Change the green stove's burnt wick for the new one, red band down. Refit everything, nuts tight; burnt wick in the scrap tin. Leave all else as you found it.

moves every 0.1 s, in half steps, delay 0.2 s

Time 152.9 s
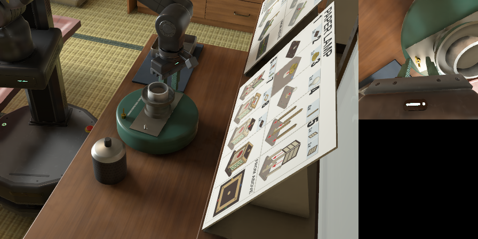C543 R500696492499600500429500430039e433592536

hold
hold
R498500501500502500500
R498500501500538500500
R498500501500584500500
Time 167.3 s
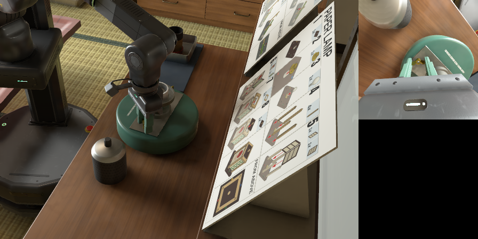C543 R483696453500600500460500592033e427598515

R498498501500618500500
R498498501498620501500
R500498500500620500500
R500498500500620500500
R498498501498620501500
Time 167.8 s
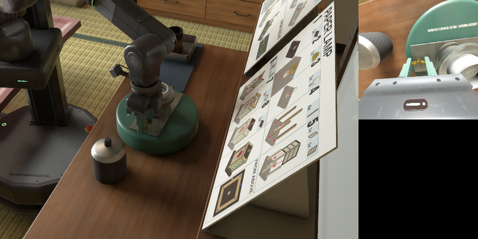C543 R483696453500600500562500579033e427598515

R498498499500618500500
R498498499500618500500
R498498499498620501500
R498498499498620501500
R496498499500620500500
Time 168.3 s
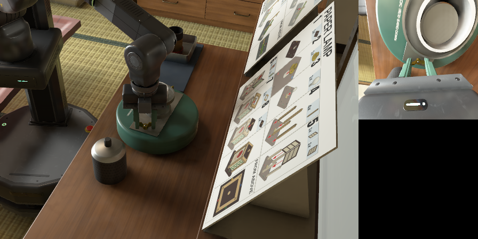C543 R484696453500600500598500479033e427598515

R496498499500610500510
R496498499501568502506
R496498499501526502500
hold
hold
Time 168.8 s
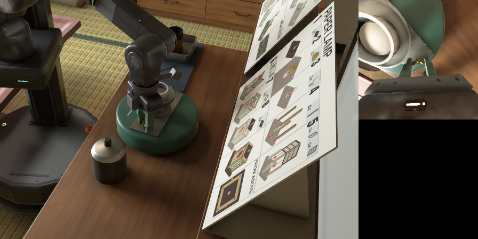C543 R484696453500600500547500412033e427598515

R498498501500498500500
R499498502500490500500
R499498502500450500500
R499498502500406500500
R499498502500384500500
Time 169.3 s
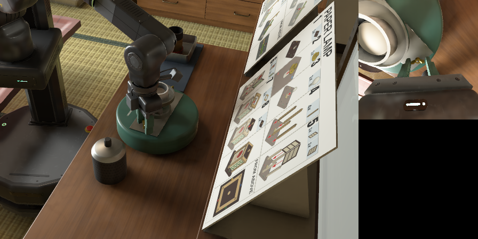C543 R483696452500600500553500415039e427598515

R499498502500380500500
R499498502499382498500
R499498502499382498500
R498498501500380500500
R498498501500380500500
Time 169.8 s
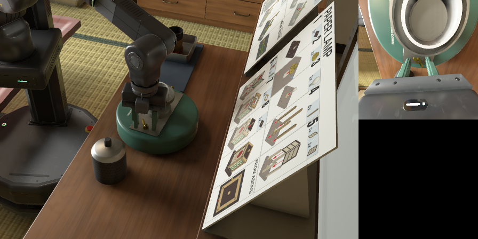C543 R483696453501600500600499506039e427598515

R499498502500382500500
R499496502498382501500
R499498502498380501500
R498498501500380500500
R498498501500382500500
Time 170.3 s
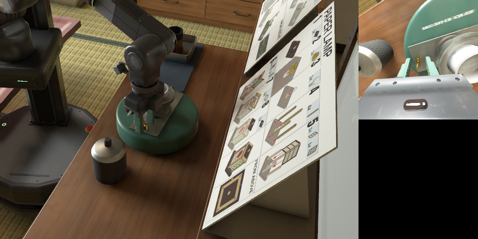C543 R483696453500600500538500593039e427598515

R498498501500390500485
R499498502500430500500
hold
hold
R499498502500500500500
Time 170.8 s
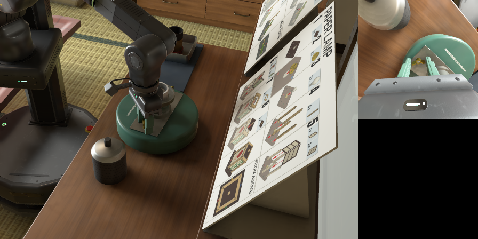C543 R483696453500600500454500589039e427598515

hold
R498498501500508500500
R498498501500550500500
R498498501500594500500
R498498501500614500500
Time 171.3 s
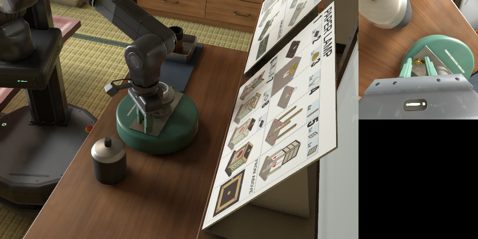C543 R483696453500600500460500592033e427598515

R498498501500618500500
R498498501500620500500
R498498501500620500500
R498498501500620500500
R498498501500620500500
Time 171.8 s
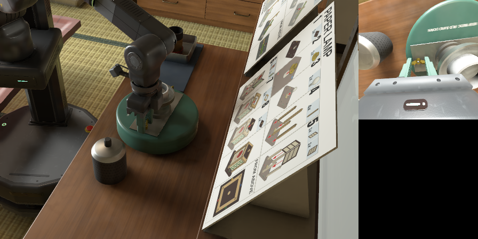C543 R483696453500600500562500579033e427598515

R498498501500620500500
R498498499500618500500
R498498499500618500500
R498496499500620500500
R496496499500620500500
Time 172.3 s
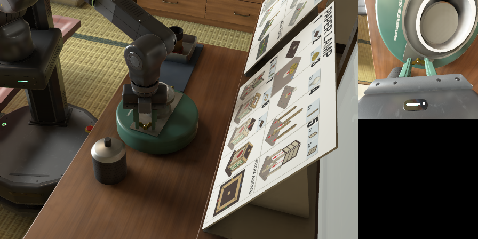C543 R483696453500600500598500479033e427598515

R496496499500612500500
R496496499501570502500
hold
R496496501500504500500
hold
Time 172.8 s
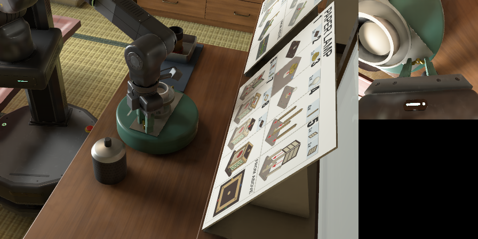C543 R484696453500600500547500412033e427598515

hold
R496496499500498500510
R496496499500498500506
hold
hold
hold
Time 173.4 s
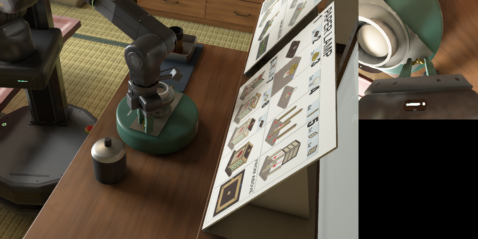C543 R483696453500600500546500411042e427598515

hold
R499500502500492500500
R499498502500450500500
R499498502500406500500
R499498502500384500500
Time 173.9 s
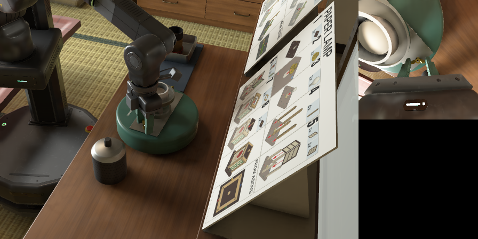C543 R483696453500600500560500420039e427598515

R499498502500380500500
R499498502500382500500
R498498501500382500500
R498498501500380500500
R499498502500380500500
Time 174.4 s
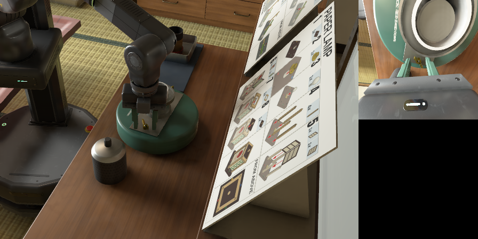C543 R483696453500600500599500517039e427598515

R499498502500380500500
R499498502499382498500
R498498501499382498500
R498498501500380500500
R498498501498380501500
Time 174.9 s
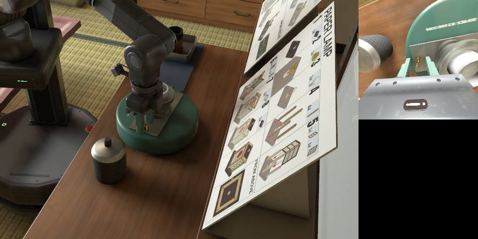C543 R483696453501600500527499596039e427598515

R499498502498390501485
R499498502500432500500
R499498502500476500500
R498498501500496500500
hold
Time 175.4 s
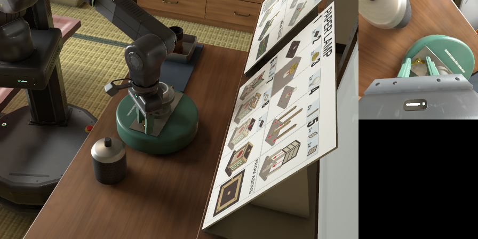C543 R483696453500600500454500589033e427598515

hold
R499498502500508500500
R499498502500550500500
R498498501500594500500
R498498501500616500500
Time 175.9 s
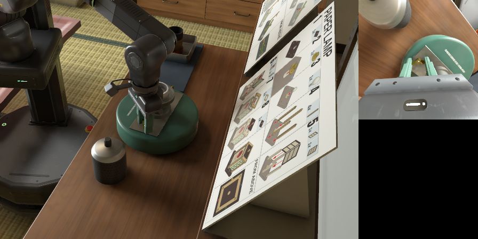C543 R483696453500600500468500595033e427598515

R498498501500620500500
R498496501500618500500
R498496501500618500500
R498496501500620500500
R498496501500620500500
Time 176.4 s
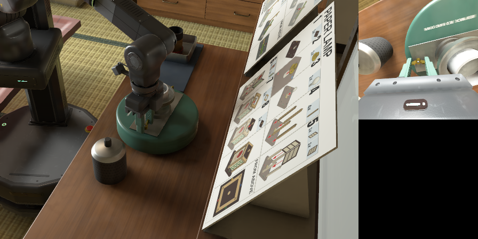C543 R483696453500600500570500572033e427598515

R498496501500620500500
R498496499500620500500
R498496499500618500500
R498496499500618500500
R496496499501620502500
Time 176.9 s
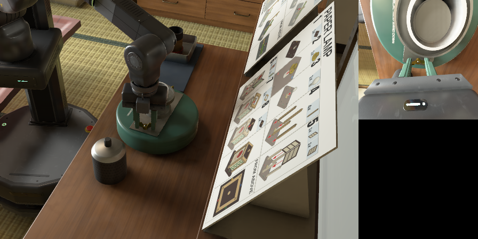C543 R484696453501600500595499468033e427598515

R496496499501612502510
R496496499500570500506
hold
R496496499501504502500
R499498502
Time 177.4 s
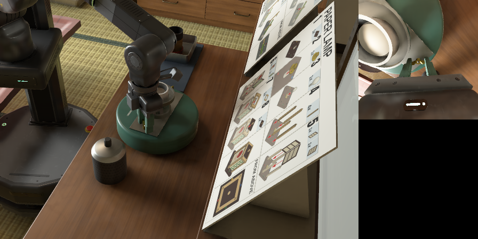C543 R483696453501600500546500411043e427598515

hold
R499498502498490501500
R499500502499450498500
R499500502499406498500
R498500501500386500500
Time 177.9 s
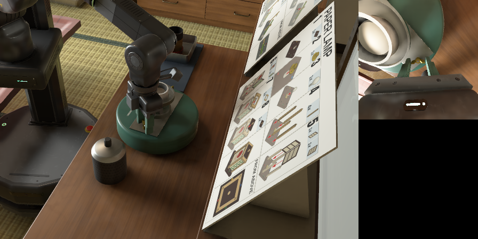C543 R483696453500600500560500420039e427598515

R499498502500380500500
R499498502500380500500
R498498501500382500500
R498498501500382500500
R498498501500380500500
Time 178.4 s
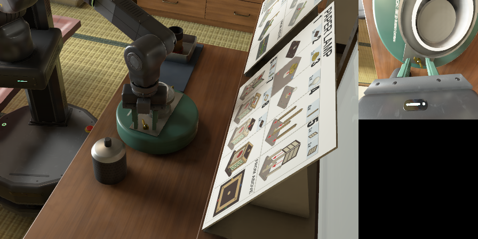C543 R483697453500600500599500517039e427598515

R499498502500380500500
R499498502500380500500
R499498502500382500500
R498498501500382500500
R498498501499380498500
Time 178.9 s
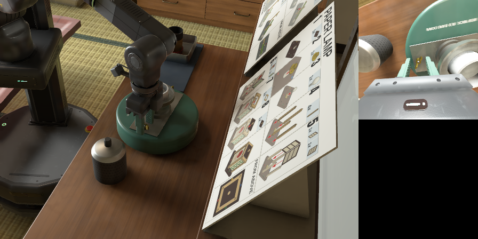C543 R483697453500600501527499596039e427598515

R499498502499388498485
R499498502498430501500
hold
hold
hold
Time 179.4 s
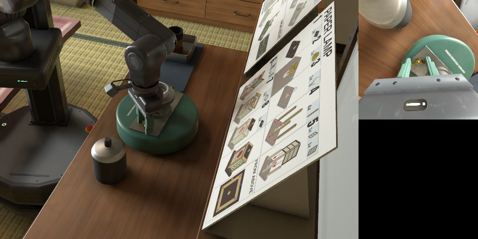C543 R483697453500600500453500588033e427598515

hold
R498498501500508500500
R498498501500550500500
R498498501500594500500
R498498501500614500500
R498498501500618500500
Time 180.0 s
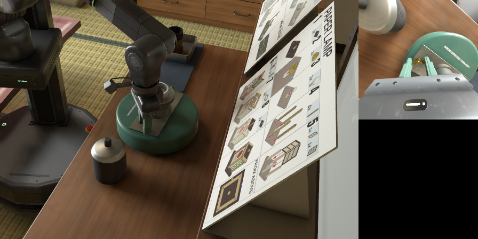C543 R483697453500600500488500599033e427598515

R498498501500620500500
R498498501500620500500
R498498501500620500500
R498498501500620500500
R498498501498620501500
